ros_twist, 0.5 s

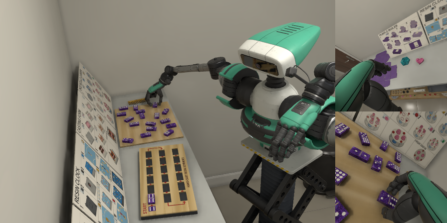R 90 -837 25, 2 -1 -100, 83 -55 2, 35, tips 15 21 124, 23 71 126, 6 72 126, -10 40 66, -21 39 59. L 340 332 419, 3 -1 -100, -100 -1 -3, 96, tips 15 12 123, 21 -106 124, 4 -106 125, -13 -107 122, -28 -104 102. Base. Camera 1042 888 992, -46 -76 -46, -84 54 -7

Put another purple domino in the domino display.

right_twist: {linear: {x: 0.000, y: 0.000, z: 0.000}, angular: {x: 0.00, y: 0.00, z: 0.00}}
right_gripper: {position: 0.009}
right_thumb: {thumb_x: 0.000, thumb_y: 0.012, thumb_z: 0.000}
right_index: {index_x: 0.000, index_y: -0.013, index_z: 0.000}
right_middle: {middle_x: 0.000, middle_y: -0.014, middle_z: 0.000}
right_ring: {ring_x: 0.000, ring_y: 0.000, ring_z: 0.000}
right_little: {little_x: 0.000, little_y: 0.000, little_z: 0.000}
left_twist: {linear: {x: 0.000, y: 0.000, z: 0.000}, angular: {x: 0.00, y: 0.00, z: 0.00}}
left_gripper: {position: 0.096}
left_thumb: {thumb_x: 0.000, thumb_y: 0.000, thumb_z: 0.000}
left_index: {index_x: 0.000, index_y: 0.000, index_z: 0.000}
left_middle: {middle_x: 0.000, middle_y: 0.000, middle_z: 0.000}
left_ring: {ring_x: 0.000, ring_y: 0.000, ring_z: 0.000}
left_little: {little_x: 0.000, little_y: 0.000, little_z: 0.000}
cmd_vel: {linear: {x: 0.000, y: 0.000}, angular: {z: 0.000}}
